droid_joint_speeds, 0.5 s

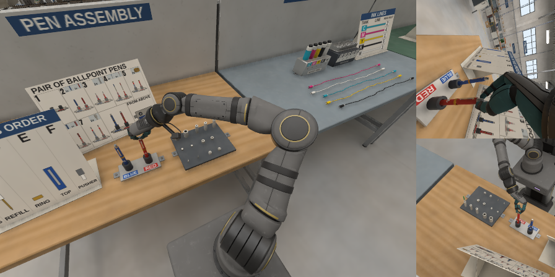R joints 65 51 95 109 -22 34 -71, 496 158 154, 45 15 -88, 1 99 17, 2, tips 13 28 104, 13 48 105, 5 37 61. Torso joints 493. Base. Camera 11 124 614, 60 -29 -74, -44 -90 0

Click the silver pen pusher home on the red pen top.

[0.00, 0.00, 0.00, 0.00, 0.00, 0.00, 0.00, 1.00, 0.000, 0.003, -0.001, 0.000, 0.000, 0.000, -0.001, 0.000, -0.002, 0.000, 0.000, 0.000, 0.000]
